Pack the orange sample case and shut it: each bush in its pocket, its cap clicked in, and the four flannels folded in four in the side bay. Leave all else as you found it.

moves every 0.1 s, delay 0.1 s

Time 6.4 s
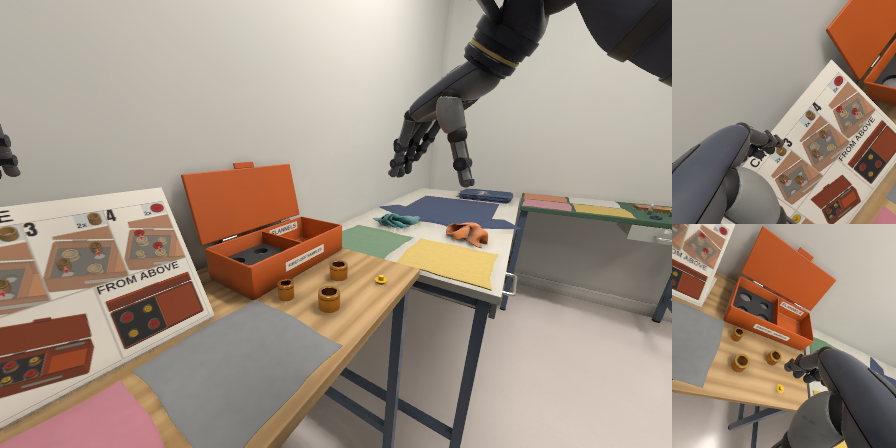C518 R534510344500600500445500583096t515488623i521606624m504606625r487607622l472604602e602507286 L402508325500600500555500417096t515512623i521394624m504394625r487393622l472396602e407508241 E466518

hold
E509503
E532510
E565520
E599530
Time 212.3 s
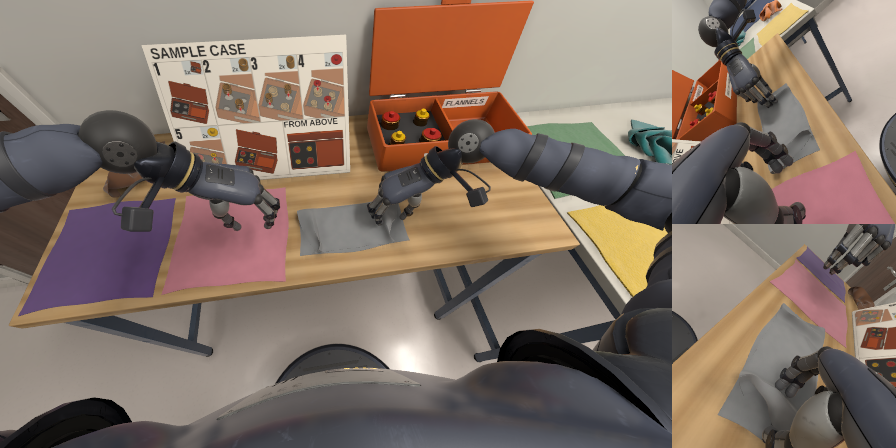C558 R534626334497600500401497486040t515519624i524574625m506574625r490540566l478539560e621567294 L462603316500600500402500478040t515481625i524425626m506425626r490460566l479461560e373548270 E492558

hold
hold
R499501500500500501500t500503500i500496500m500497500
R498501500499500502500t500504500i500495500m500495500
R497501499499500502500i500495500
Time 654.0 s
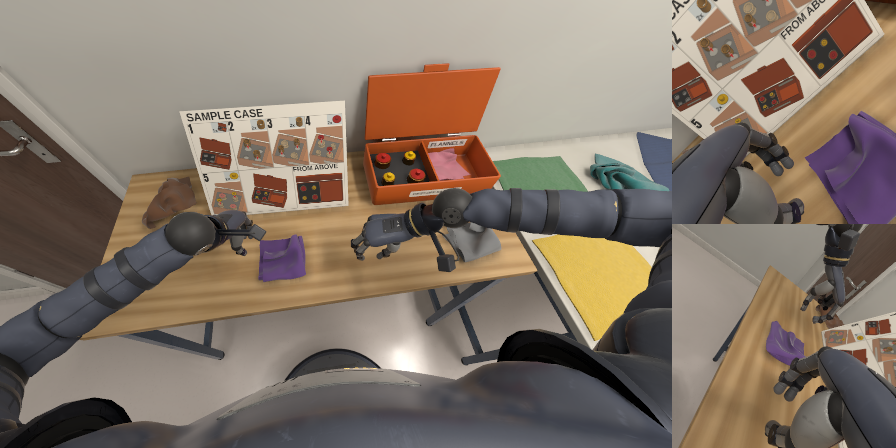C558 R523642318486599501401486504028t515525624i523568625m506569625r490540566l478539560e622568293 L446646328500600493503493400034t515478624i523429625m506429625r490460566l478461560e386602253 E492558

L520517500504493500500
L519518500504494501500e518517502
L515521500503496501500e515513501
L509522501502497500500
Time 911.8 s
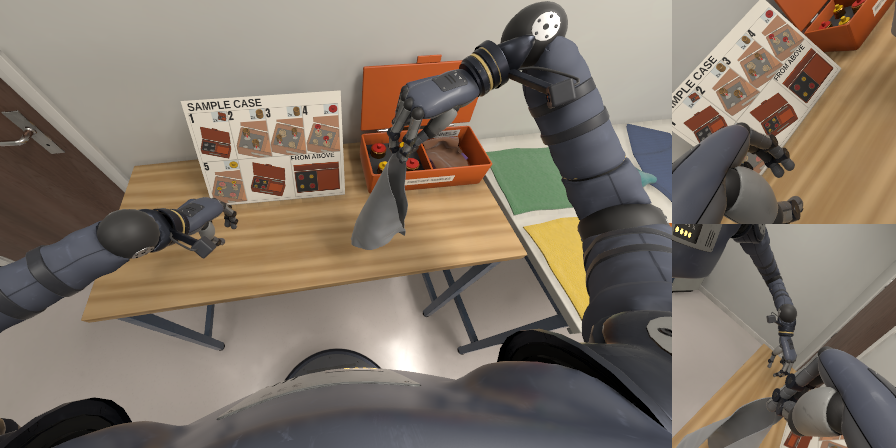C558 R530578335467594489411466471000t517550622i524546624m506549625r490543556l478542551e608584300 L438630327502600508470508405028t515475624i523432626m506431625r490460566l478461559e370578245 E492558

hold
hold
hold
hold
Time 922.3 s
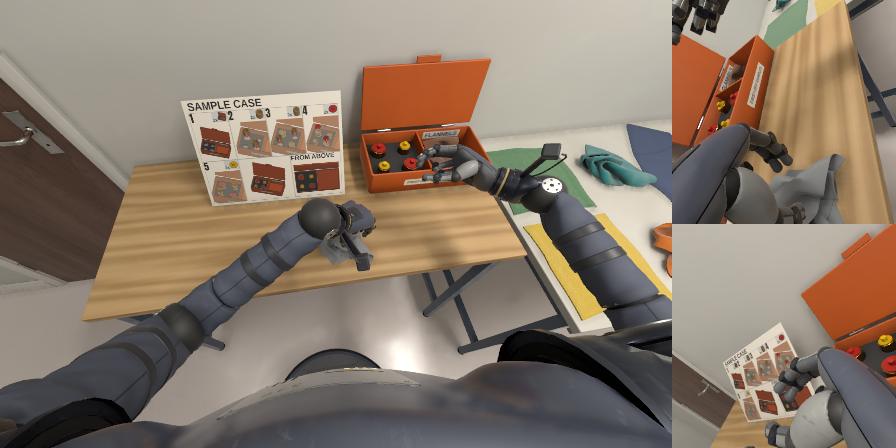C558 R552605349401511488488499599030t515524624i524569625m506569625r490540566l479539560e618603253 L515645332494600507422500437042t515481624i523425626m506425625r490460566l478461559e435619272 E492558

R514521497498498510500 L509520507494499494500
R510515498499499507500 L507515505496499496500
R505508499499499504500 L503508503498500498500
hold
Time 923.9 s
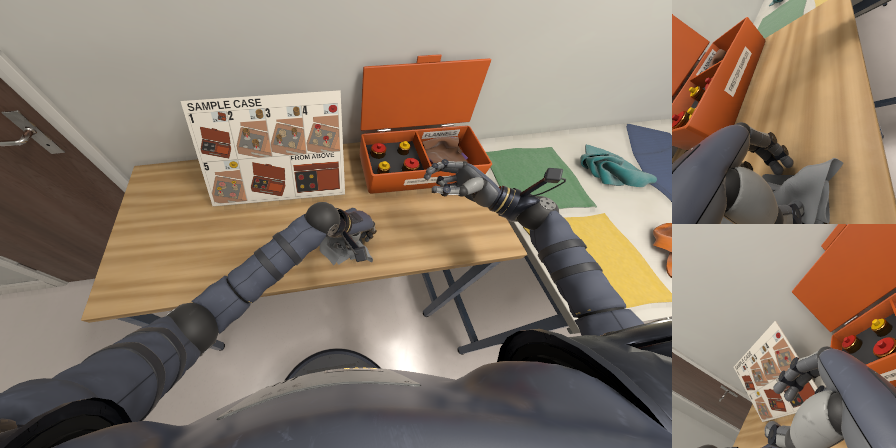C558 R557611348401500486486500599030t515524624i524569625m506569625r490540566l479539560e613609252 L517663337500600500422500437036t515479624i524428625m506428625r490460567l479461560e438620271 E492558

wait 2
Lm500501500
Lt500495500i500504500m500505500
hold
L500501500i500504500m500505500
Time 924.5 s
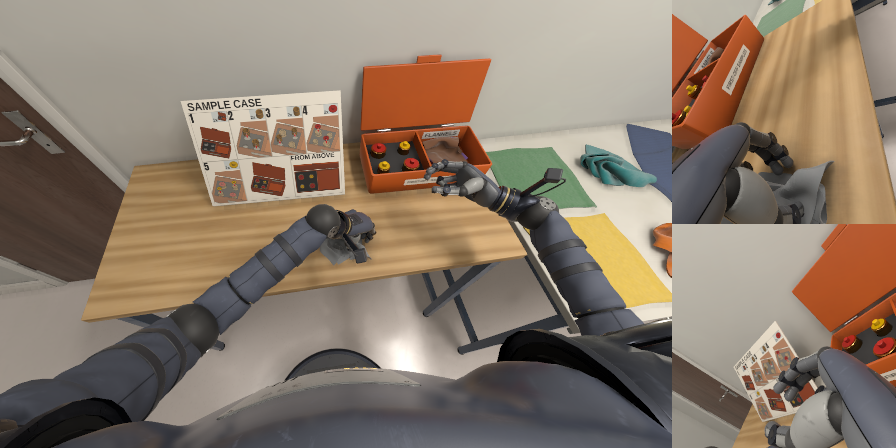C558 R557611348401500486486500599030t515524624i524569625m506569625r490540566l479539560e613609252 L518663337500600500422500437033t514478624i524430625m506430625r490460567l479461560e439620271 E492558

Lt501496500i500504500m500505500
Lt501496500i500504500m500505500
Li500504500m500505500
Lt500496500i500504500m500506500
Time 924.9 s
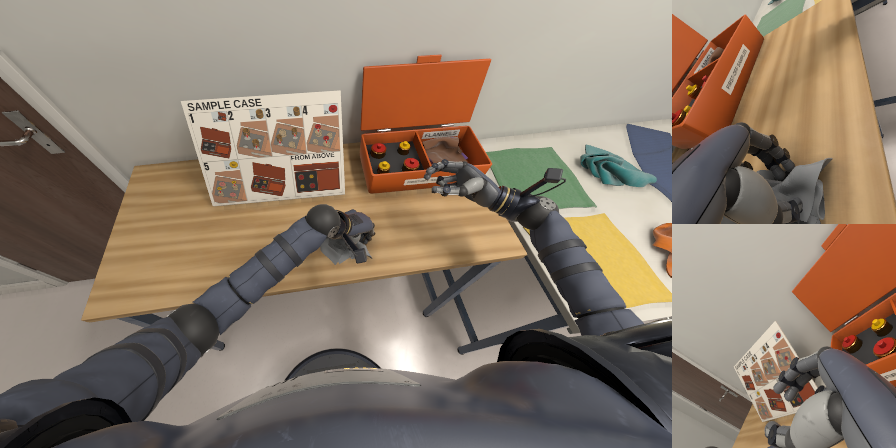C558 R557611348401500486486500599030t515524624i524569625m506569625r490540566l479539560e613609252 L518663337500600500422500437023t515474624i524435625m506436626r490460567l479461560e439620271 E492558

Lt500496500i500504500m500506500
Lt500495500i500504500m500506500
Lt500495500i500504500m500506500
Lt500494500i500504500m500506499
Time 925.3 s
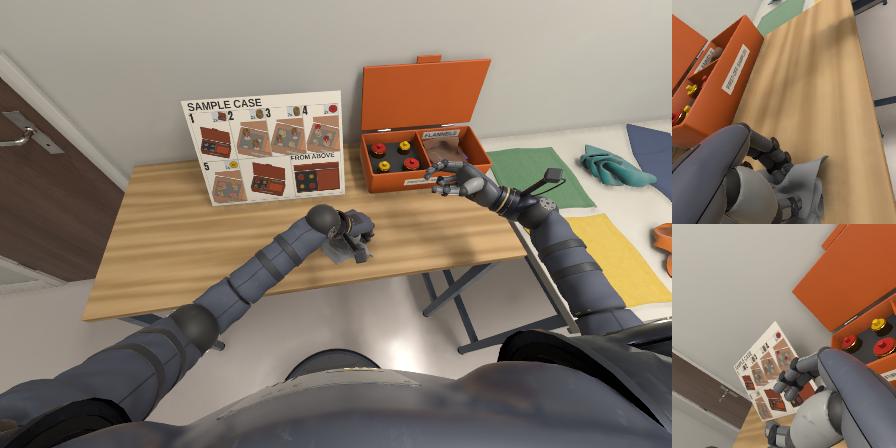C558 R557611348401500486486500599030t515524624i524569625m506569625r490540566l479539560e613609252 L518663337500600500422500437015t515471625i524439625m506443626r490460567l479461560e439620271 E492558

Lt500494500i500505500m500506499
Lt501493499i500505500m500506499
Lt501492499i500505500m500506500
Lt500492499i500505500m500506499
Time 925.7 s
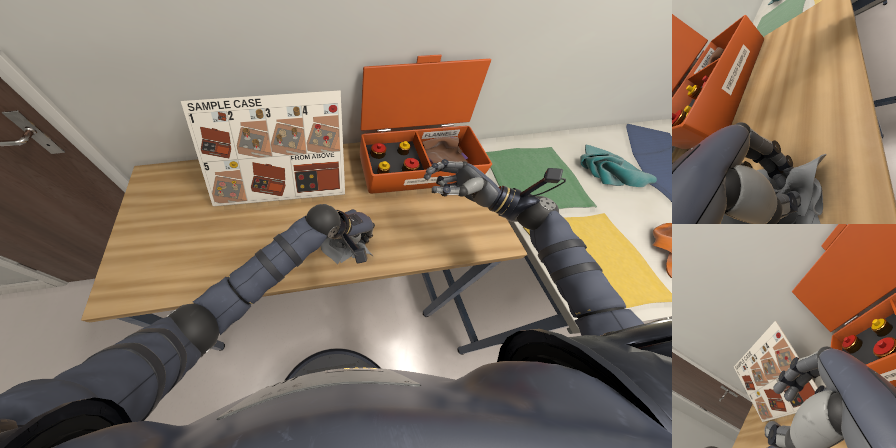C558 R557611348401500486486500599030t515524624i524569625m506569625r490540566l479539560e613609252 L518663337500600500422500437006t515468625i524445625m507448626r490460567l479461560e439620271 E492558

Lt500498499i500505500
Lt500498499i500506499m499504498
Lt500495499i499504499
Lt502477493i497509496m498511494r500500498l500500498
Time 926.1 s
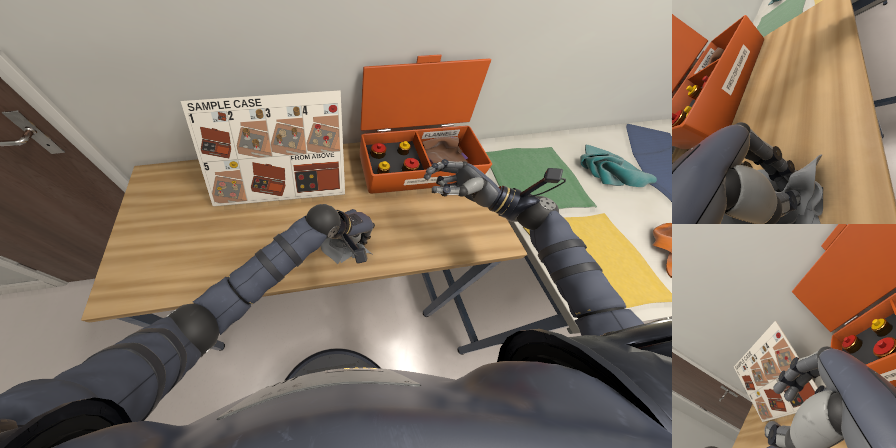C558 R557611348401500486486500599030t515524624i524569625m506569625r490540566l479539560e613609252 L518663337500600500422500437003t514468625i524449626m507450626r490460567l479461560e439620271 E492558

Lt505463483i495515492m497517489r500500497
Lt507455475i494519489m497522485l501500497
Lr500500497
Lr500500497l501499498
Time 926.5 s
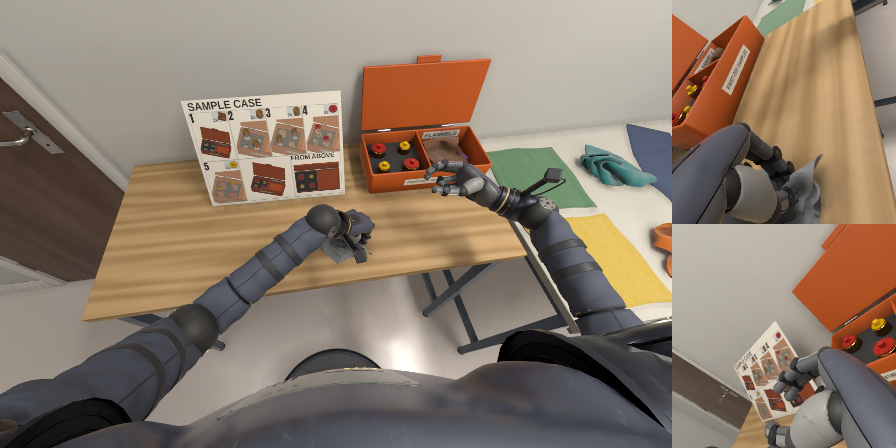C558 R557611348401500486486500599030t515524624i524569625m506569625r490540566l479539560e613609252 L518663337500600500422500437000t514464624i524451625m506451626r490460563l479460557e439620271 E492558

L499502500r500500497l500500498
Lr500500497l500500498
Lm497523485r500500497l500500498
Ll500499498
L500503500r500499497l500499498
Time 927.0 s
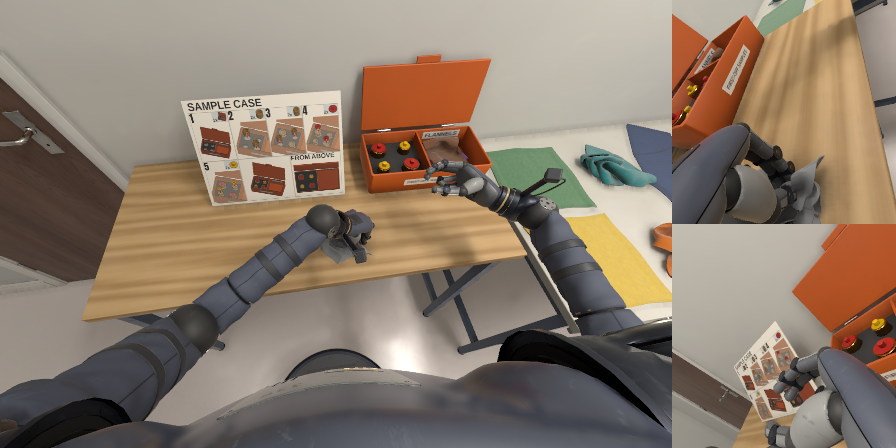C558 R557611348401500486486500599030t515524624i524569625m506569625r490540566l479539560e613609252 L518663338500600500422500437000t513463624i524451624m506450626r490460559l479459553e438620271 E492558

Ll500499498
Ll500499498
Lr499499499
hold
Lr499499499
Lr500498499
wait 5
L498496500500499500500
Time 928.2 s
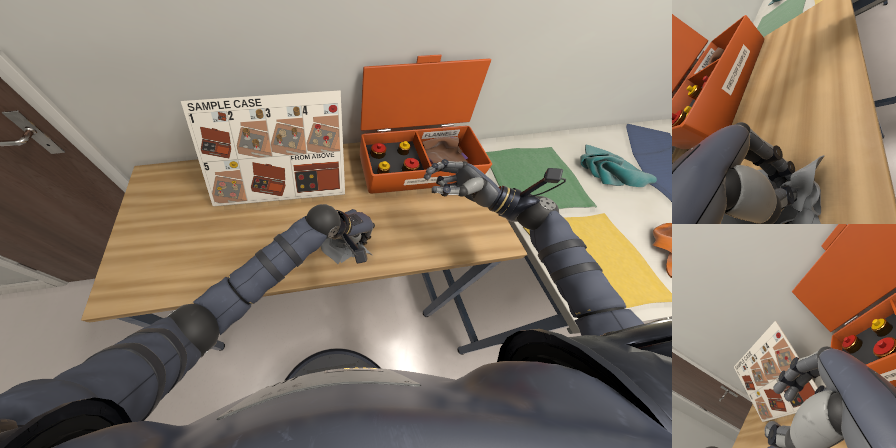C558 R557611348401500486486500599030t515524624i524569625m506569625r490540566l479539560e613609252 L518663338500600500422500437000t513463624i524451624m506450626r490457556l478458551e439620271 E492558

L496488500
L495479500501498499500
L494472500501497499500i494518491
L493468500501497499500
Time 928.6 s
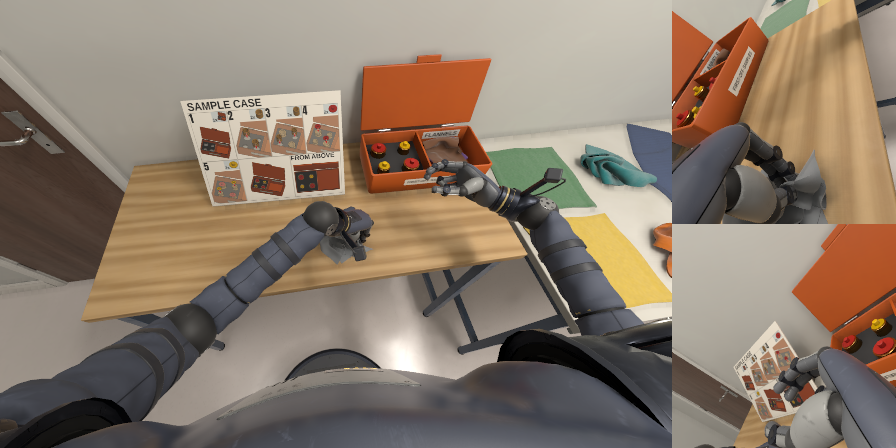C558 R557611348401500486486500599030t515524624i524569625m506569625r490540566l479539560e612609252 L516657337501600501424501435000t513463624i524452624m506450627r490457556l478458551e437620271 E492558

L492467501501497499500
R498500500 L491467501501496498500t508458476
R497501499 L490468500501495498500
R496501498 L487469500502494499500
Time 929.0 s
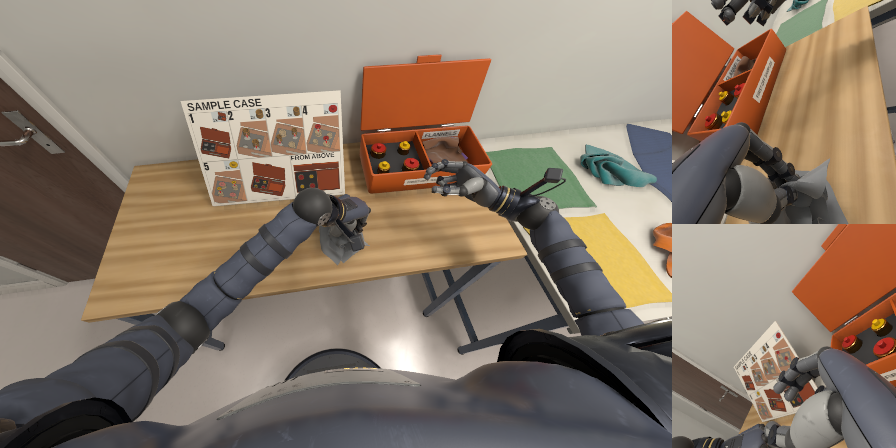C558 R556611348401500486486500599030t515524624i524569625m506569625r490540566l479539560e612609252 L513643338503600502428504431000t513463624i523452624m506450627r490457556l478458551e434619272 E492558

R495502498 L485470500502494499500i494518490e489495505
R494502498 L484470500502493499500e482490510
R494502498 L484470500502493499500e482488511
R494502498 L484471500501493498500e487492507
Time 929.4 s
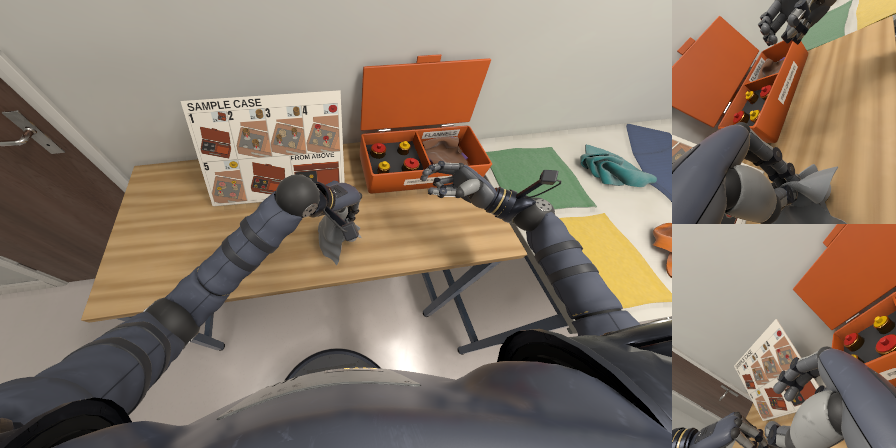C558 R554612347401500486486500599030t515524624i524569625m506569625r490540566l479539560e612610251 L506630338504600506435507425000t513463624i524452624m506450627r490457556l478458551e427616275 E492558

R494502498 L484471500501493498500
R493502497 L484471500502493499500
R491502497 L483470500502493499500
R489503497 L482471500502492499500
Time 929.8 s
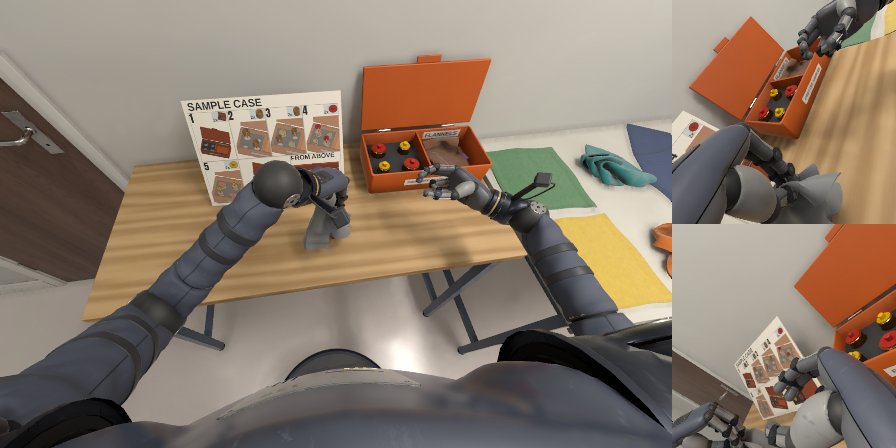C558 R551613346401500486486500599030t515524624i524569625m506569625r490540566l479539560e611611250 L500618338506599509443511418000t513462624i524452624m506450627r490457556l478458551e424613277 E492558

R487503497 L482472500502491499500
R484503496 L481473500502490499500
R481503495 L480473500503490499500
R479504494e497502497 L480473500503489499500
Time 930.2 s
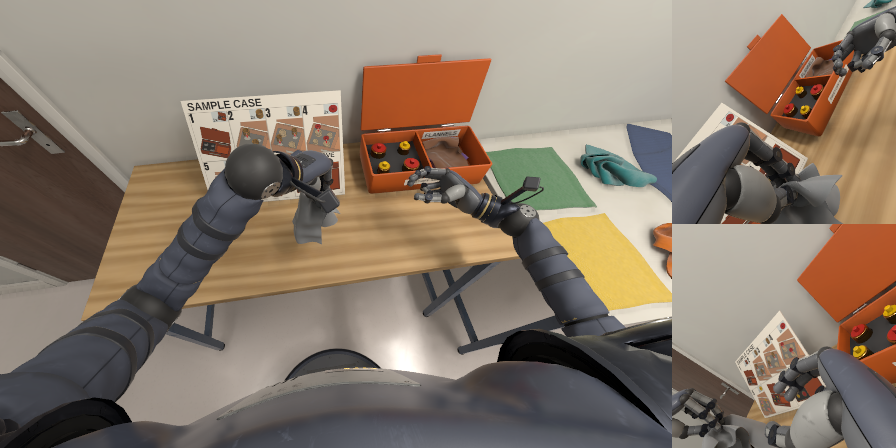C558 R545614345401500486486500599030t515524624i524569625m506569625r490540566l479539560e609613249 L492606338507599513455515412000t513462624i524452624m506450627r490457556l478458551e422611279 E492558

R477504493 L479474500502489499500
R475504493 L479474500503488499500
R473504493 L478475500503488500500
R472504493 L478475500503488500500
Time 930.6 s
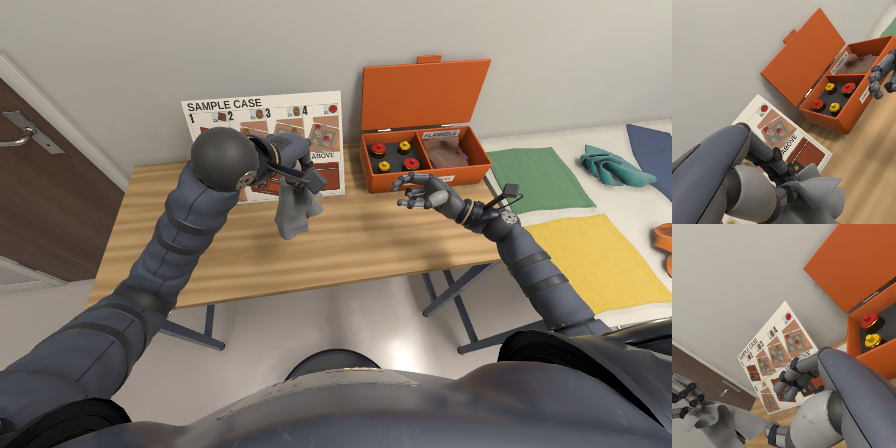C558 R535616342401500486486500599030t515524624i524569625m506569625r490540566l479539560e606615248 L483595338506598519471520406000t513462624i524452624m506450627r490457556l478458551e421608282 E492558

R472504493 L478475499503488500500
R473504493 L479475499502488499500
R475504493 L480477500502488499500
R479503494 L484481500502490500500
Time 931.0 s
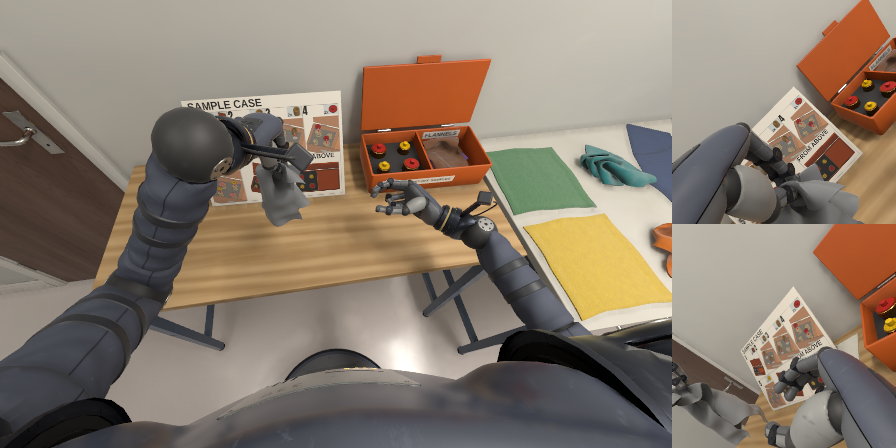C558 R523618339401500486486500599030t515524624i524569625m506569625r490540566l479539560e602617248 L473584338503597523488524404000t513462624i524453624m506450627r490457556l478458551e421604286 E492558

R484502496 L488485500502493500500
R491501497 L493492500501496500500
hold
L500500500
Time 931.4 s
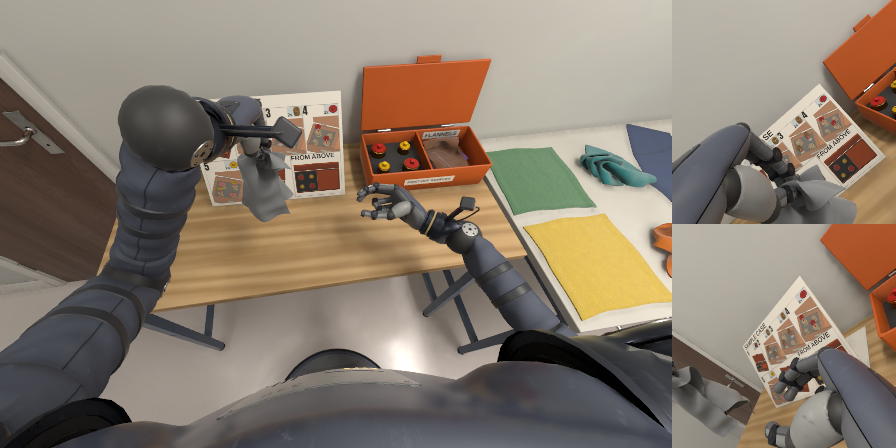C558 R518618338401500486486500599030t515524624i524569625m506569625r490540566l479539560e601618248 L469579338501597526497526403000t513462624i524453624m507450627r490457556l478458551e420602288 E492558

hold
hold
hold
R500500500
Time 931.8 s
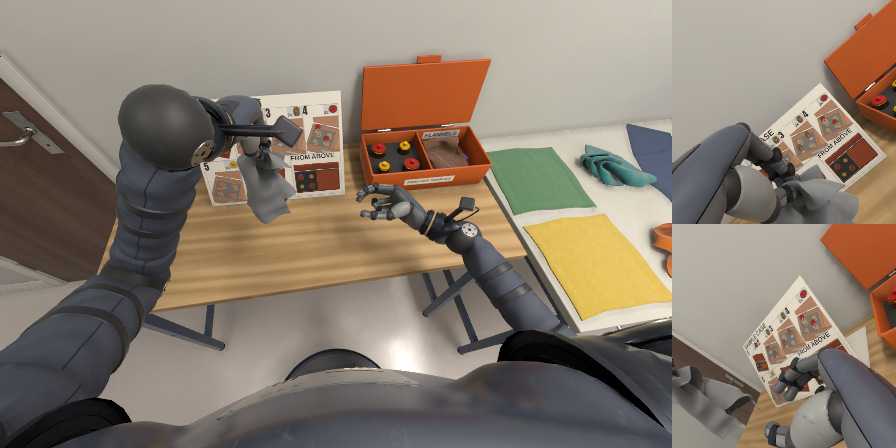C558 R518618338401500486486500599030t515524624i524569625m506569625r490540566l479539560e601618247 L469579338501597526497526403000t513462624i524453624m507450627r490457556l478458551e420602288 E492558

hold
hold
hold
hold
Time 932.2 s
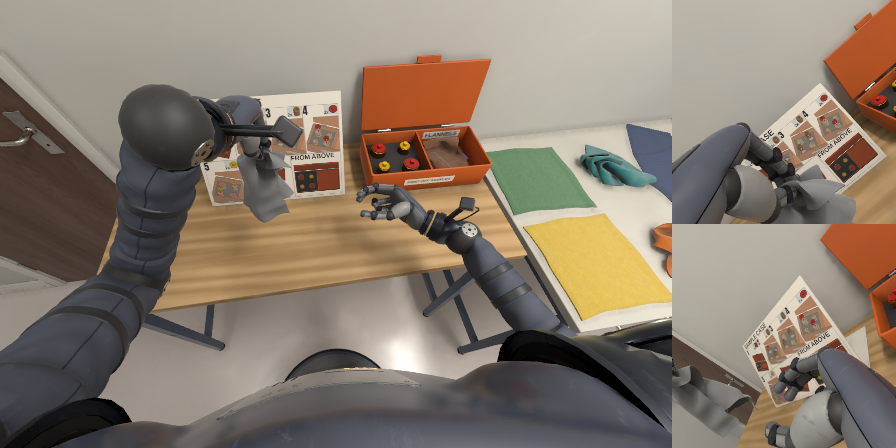C558 R518618338401500486486500599030t515524624i524569625m506569625r490540566l479539560e601618248 L469579338501597526497526403000t513462624i524453624m507450627r490457556l478458551e420602288 E492558

hold
hold
hold
hold
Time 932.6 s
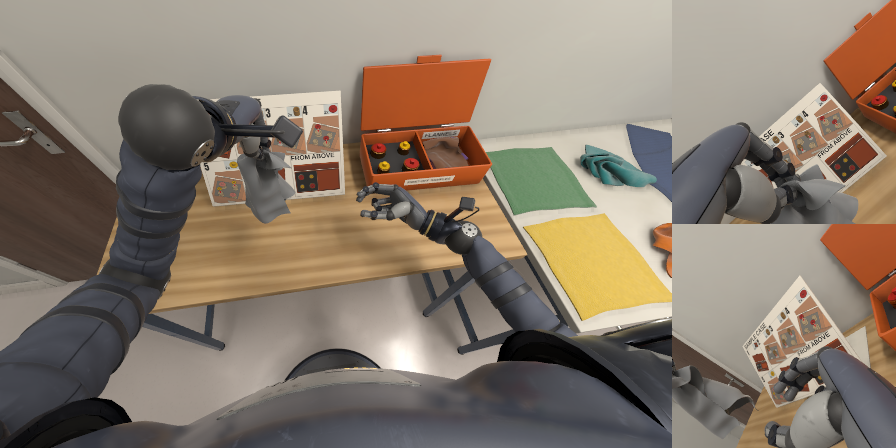C558 R518618338401500486486500599030t515524624i524569625m506569625r490540566l479539560e601618248 L469579338501597526497526403000t513462624i524453624m507450627r490457556l478458551e420602288 E492558

hold
hold
hold
hold
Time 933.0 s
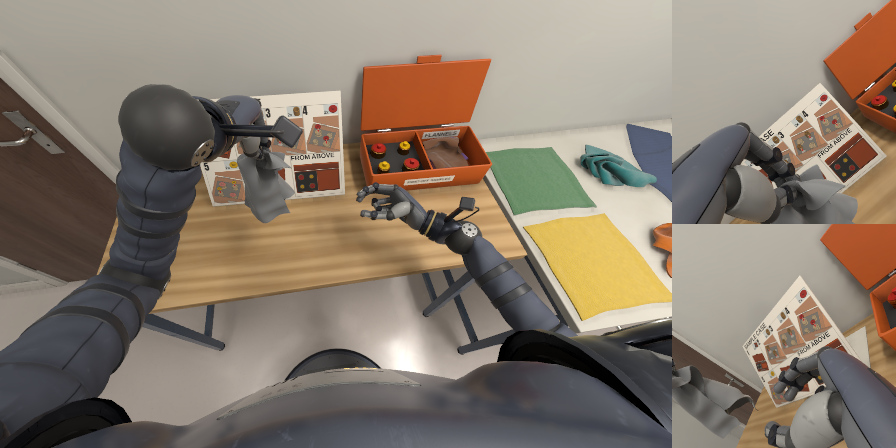C558 R518618338401500486486500599030t515524624i524569625m506569625r490540566l479539560e601618248 L469579338501597526497526403000t513462624i524453624m507450627r490457556l478458551e420602288 E492558

hold
hold
hold
hold
